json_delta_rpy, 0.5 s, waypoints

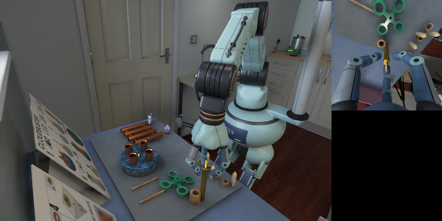R 546 234 130, 0 0 -100, -99 17 0, 30, tips 0 -23 147, 20 12 146, -20 12 146. Base. Camera 896 515 509, -54 -72 -43, -80 60 1

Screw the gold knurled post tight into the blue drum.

{"arm": {"position": {"x": 0.3, "y": 0.1, "z": -2.7}, "rotation": {"roll": 0.0, "pitch": -0.1, "yaw": 0.0}, "grip": 0.14, "thumb": {"thumb_x": 0.0, "thumb_y": 5.0, "thumb_z": 0.0}, "index": {"index_x": -4.0, "index_y": -2.0, "index_z": 0.0}, "middle": {"middle_x": 4.0, "middle_y": -2.0, "middle_z": 0.0}}, "base": {"forward": -0.8, "left": -0.2, "turn_left": 0.0}}
